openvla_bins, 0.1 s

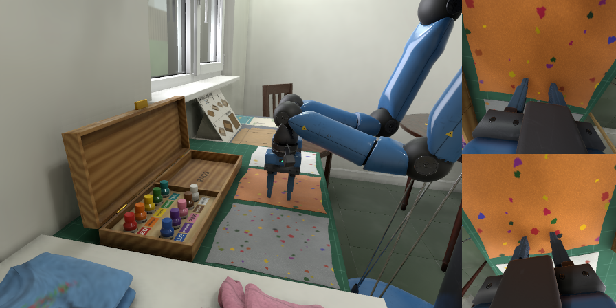R 179 60 995, -4 95 32, -98 -11 19, 44. L 137 112 837, -5 94 33, 98 11 -19, 44. Base. Camera 391, 4 -94 -33

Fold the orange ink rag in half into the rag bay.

128 129 128 128 128 128 119 128 128 128 128 128 128 118 128 128 128
